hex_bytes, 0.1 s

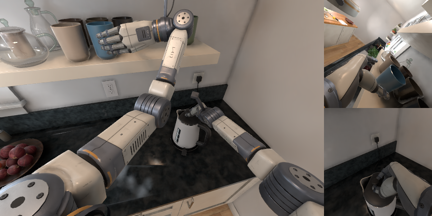R 141 471 499, -51 76 41, 62 0 78, 6, tips 15 31 124, 15 61 125, 7 44 67, -9 40 60, -21 40 54. L -152 103 491, -74 23 64, 65 -1 76, 96, tips 15 12 123, 21 -106 124, 4 -106 125, -13 -107 122, -28 -104 102. Camera 707, 0 66 75, 100 0 0

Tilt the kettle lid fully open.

80D7FF7E87F58317F7F278008008008008008008018088118008008007F4801807800800800800800800000800800800800800800800800800800800800800800800
